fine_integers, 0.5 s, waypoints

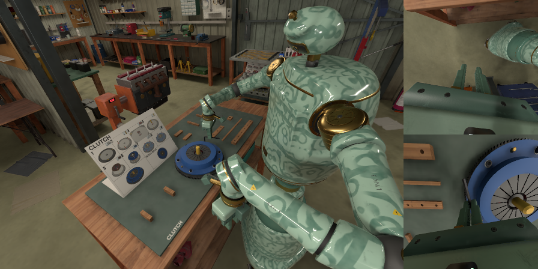R 394 -216 101, 0 2 -100, 33 94 2, 5. L 347 349 208, 0 0 -100, -79 -62 0, 21. Base. Camera 399 642 750, 4 -80 -59, -100 0 -7
39394,-21629,10131,-5226,-30902,-290,479,34690,34931,20802,-28239,13749,-79,2111,0,0,0

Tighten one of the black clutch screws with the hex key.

39593,-21830,8931,-5233,-30918,-341,0,34623,34977,20708,-28238,13747,-76,2111,1,-3,3
